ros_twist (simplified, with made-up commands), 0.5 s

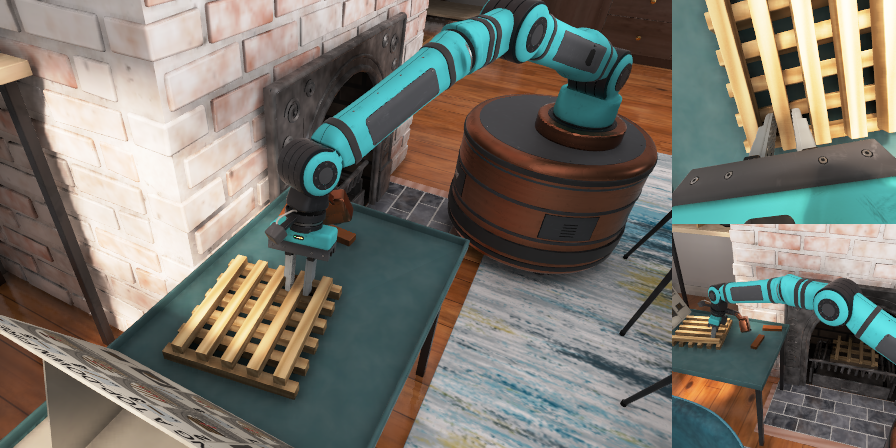R 77 -1146 488, 13 -22 -97, -86 -51 0, 23. Base. Camera 574 -1521 1100, -58 54 -60, 66 75 3

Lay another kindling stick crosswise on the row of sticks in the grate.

twist: {linear: {x: -0.007, y: 0.013, z: 0.049}, angular: {x: 0.01, y: 0.00, z: 0.04}}
gripper: {position: 0.010}
cmd_vel: {linear: {x: 0.000, y: 0.000}, angular: {z: 0.000}}
